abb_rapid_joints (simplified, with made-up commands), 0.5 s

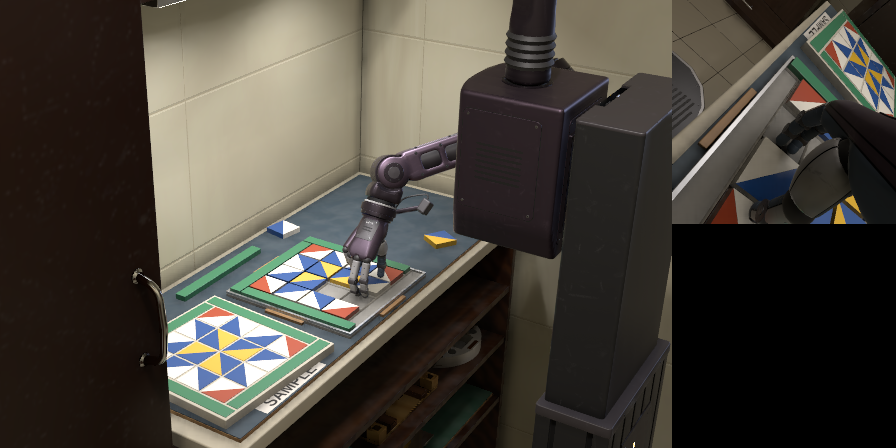R joints 40 56 -70 105 81 -55 -52, 380 -161 33, 2 -13 -99, 0 99 -13, 54, tips 13 6 105, 20 72 105, 5 73 106, -9 36 47, -19 35 42. Torso joints 752. Base. Camera -461 1261 933, 49 -76 -43, -84 -55 1
MoveAbsJ [40.5,55.8,-69.8,105.0,81.0,-54.8,-52.0], v10, fine, tool0;
g_MoveTo 54.3;
Set_thumb [12.8,5.5,104.6];
Set_index [20.3,71.7,105.1];
Set_middle [5.1,73.2,105.8];
Set_ring [-8.9,35.8,46.7];
Set_little [-18.5,35.2,42.4];
Set_torso [752.1];
Set_base [0.0,0.0,0.0];

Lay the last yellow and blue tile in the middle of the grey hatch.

MoveAbsJ [39.9,64.0,-66.0,107.5,88.4,-53.8,-54.0], v100, fine, tool0;
g_MoveTo 54.9;
Set_thumb [12.8,5.8,104.6];
Set_index [20.3,72.7,105.1];
Set_middle [5.1,73.7,105.8];
Set_ring [-8.8,34.2,54.1];
Set_little [-17.5,33.2,48.7];
